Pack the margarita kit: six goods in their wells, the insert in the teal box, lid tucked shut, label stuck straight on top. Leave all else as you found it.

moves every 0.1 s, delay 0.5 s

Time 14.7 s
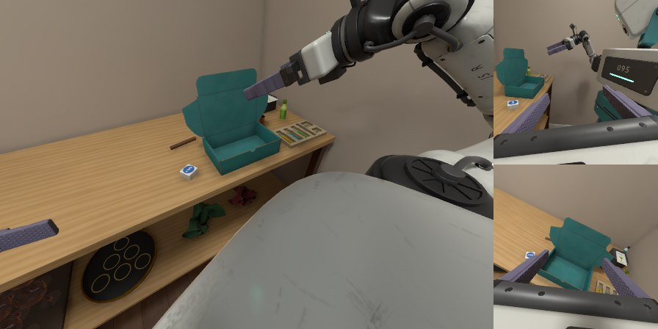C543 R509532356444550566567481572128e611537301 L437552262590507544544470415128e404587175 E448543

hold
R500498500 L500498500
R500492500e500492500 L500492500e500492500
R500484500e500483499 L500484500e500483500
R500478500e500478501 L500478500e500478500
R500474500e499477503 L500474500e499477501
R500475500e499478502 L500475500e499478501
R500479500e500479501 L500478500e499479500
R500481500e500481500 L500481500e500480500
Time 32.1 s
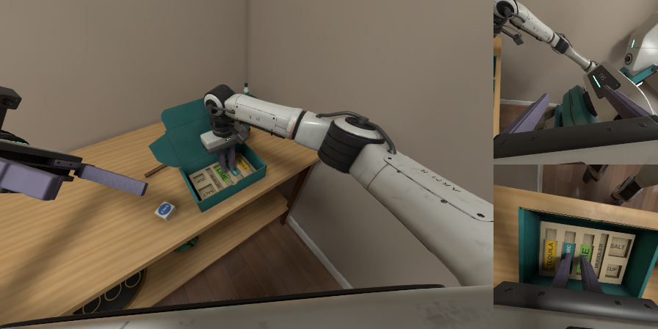C550 R481619343498600498417497445022e545552303 L450551282597514480501416446128e366563225 E496550

R551477494503522522500 L491516556503498500500
R552478493503522523500 L493520554502501499487
R548481493502517521500 L494525553
R541484494500512517500 L495528552500501501491
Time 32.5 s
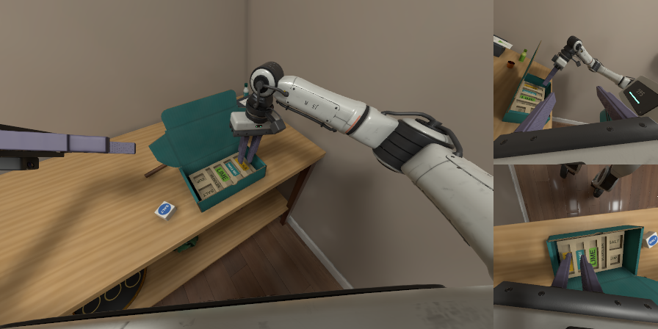C550 R498605341477597499407478472022e576554302 L439555308596522519529431434091e365563224 E496550

R524490497500507510500 L495532551501499503500
R508497500 L496536550504496506500
L495540549506491510500
L494541550508487513500
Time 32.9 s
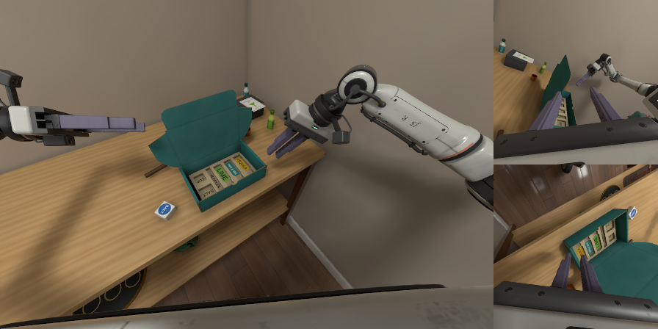C550 R521594339448584517415447501022e612558281 L434563333595520525532435431064e372570244 E496550

L493542549511483516500
L493544549513480519500
L495545550514478521500
L497542550514477522500
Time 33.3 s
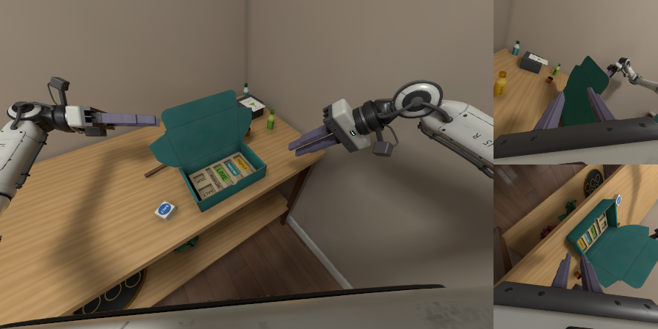C550 R533590337437574525426434510022e624556266 L431577355594523527535438429055e384570265 E496550

L500535546513479521500
L504526539511482518500
L504514524507489511500
L503503509503496504500
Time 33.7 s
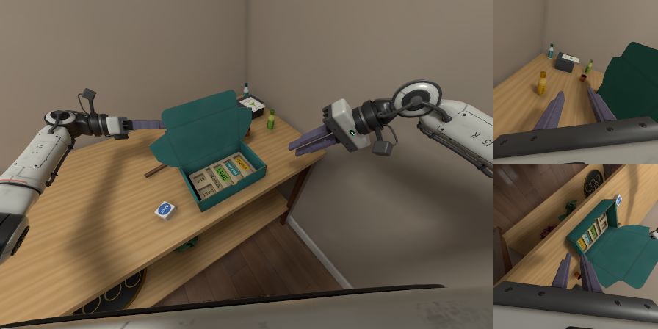C550 R533590337438574524426434510022e624556266 L427596377577537552564461433055e389573268 E496550

hold
hold
hold
hold
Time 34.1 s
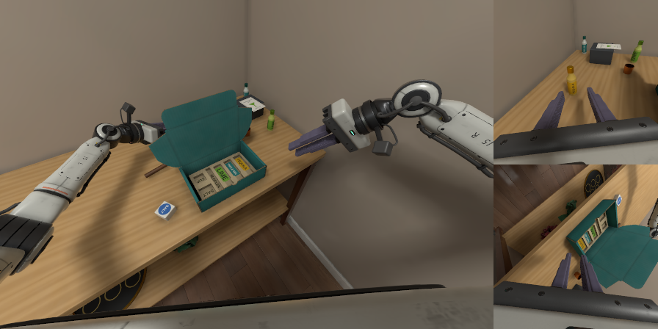C550 R533590337438574524425434510022e624556266 L426612397544543579588496453055e395579268 E496550

L501500499
hold
hold
L501500500
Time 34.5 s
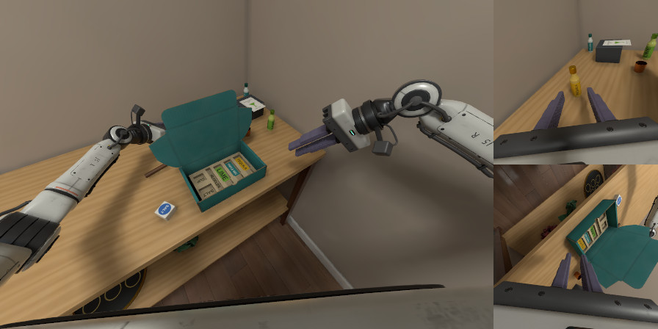C550 R533590337438574524425434510022e624556266 L427613399540543581590500456055e396579269 E496550

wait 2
L504505509501500500500
L508510518
L509511521
L508509519
L507508517
